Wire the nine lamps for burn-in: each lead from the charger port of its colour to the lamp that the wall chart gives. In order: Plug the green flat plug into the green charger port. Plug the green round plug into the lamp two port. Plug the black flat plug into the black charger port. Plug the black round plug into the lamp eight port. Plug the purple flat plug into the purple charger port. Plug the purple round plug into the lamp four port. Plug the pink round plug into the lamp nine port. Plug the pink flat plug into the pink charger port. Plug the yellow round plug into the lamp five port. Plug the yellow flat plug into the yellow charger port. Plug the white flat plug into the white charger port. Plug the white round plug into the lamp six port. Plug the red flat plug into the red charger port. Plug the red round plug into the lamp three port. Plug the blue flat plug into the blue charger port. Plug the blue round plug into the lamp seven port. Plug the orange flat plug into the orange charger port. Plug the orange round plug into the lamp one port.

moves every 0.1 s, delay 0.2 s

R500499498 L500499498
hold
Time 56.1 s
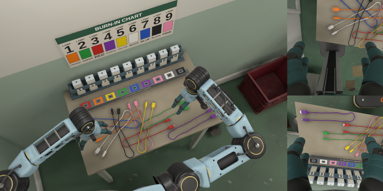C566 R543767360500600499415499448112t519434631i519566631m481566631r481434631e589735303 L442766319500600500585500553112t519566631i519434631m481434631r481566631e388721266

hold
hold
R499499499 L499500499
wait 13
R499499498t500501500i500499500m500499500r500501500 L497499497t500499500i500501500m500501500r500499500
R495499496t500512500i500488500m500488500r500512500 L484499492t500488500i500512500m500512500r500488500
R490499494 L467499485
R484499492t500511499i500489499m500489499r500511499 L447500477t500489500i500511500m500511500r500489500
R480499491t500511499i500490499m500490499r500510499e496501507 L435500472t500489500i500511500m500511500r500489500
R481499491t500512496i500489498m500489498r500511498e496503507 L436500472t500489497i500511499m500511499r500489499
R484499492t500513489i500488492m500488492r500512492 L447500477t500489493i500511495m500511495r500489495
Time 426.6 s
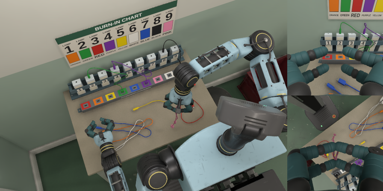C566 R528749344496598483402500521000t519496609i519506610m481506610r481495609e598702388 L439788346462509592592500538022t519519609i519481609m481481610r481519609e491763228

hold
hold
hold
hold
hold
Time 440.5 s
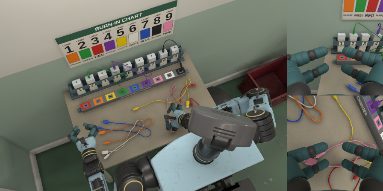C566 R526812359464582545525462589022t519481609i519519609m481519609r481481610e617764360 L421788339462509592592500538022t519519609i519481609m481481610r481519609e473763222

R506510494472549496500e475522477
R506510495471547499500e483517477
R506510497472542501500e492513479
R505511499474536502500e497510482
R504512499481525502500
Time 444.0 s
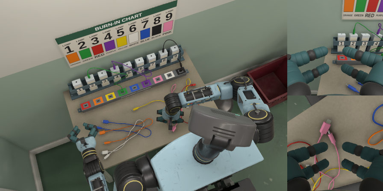C566 R526817356501600499400501500022t519481609i519519609m481519609r481481610e600757372 L421788339462509592592500538022t519519609i519481609m481481610r481519609e473763222

R503510502500483501500
R502508500
hold
hold
hold
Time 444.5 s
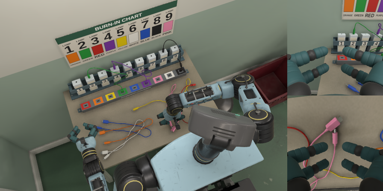C566 R527821358500600500405500469022t519481609i519519609m481519609r481481610e601755373 L421788339462509592592500538022t519519609i519481609m481481610r481519609e473763222

hold
R501494499499505501500
R501489499498511501500
R503484498496523503500
R506482496495533504500
R508483495494541506500
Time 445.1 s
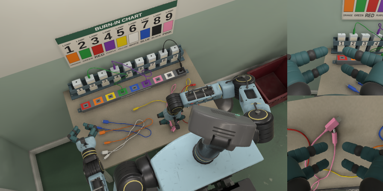C566 R527820357499600498403499476022t519481609i519519609m481519609r481481610e602755373 L421788339462509592592500538022t519519609i519481609m481481610r481519609e473763222

R509486494495545506500
R508491494496548506500
R507494494497548506500
R506496494498548505500e517507488
R505498494499548503500
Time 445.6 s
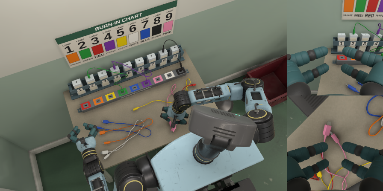C566 R530814355489599495407492535022t519481609i519519609m481519609r481481610e611757370 L421788339462509592592500538022t519519609i519481609m481481610r481519609e473763222

R504499494500548502500
R503500495500548501500
R502500495500549500500
R501501495500549499500
R499501496499550498500
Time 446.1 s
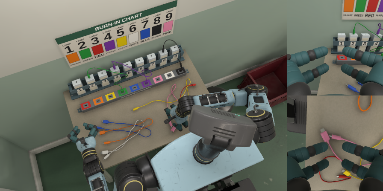C566 R531813354485599503450490586022t519481609i519519609m481519609r481481610e615761364 L421788339462509592592500538022t519519609i519481609m481481610r481519609e473763222

R499502496499550497500e484518486
R498503497498551497500
R497504497497551497500
R497505498496551498500
R497506498495552499500
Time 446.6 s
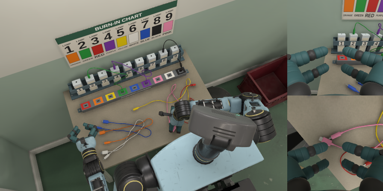C566 R531814353493599509518492598022t519481609i519519609m481519609r481481610e611769358 L421788339462509592592500538022t519519609i519481609m481481610r481519609e473763222

R497507499495552499500e488516479
R497509499495551500500e489515479
R497510499495547500500e492513480
R498511499496541501500
R499511499497530501500
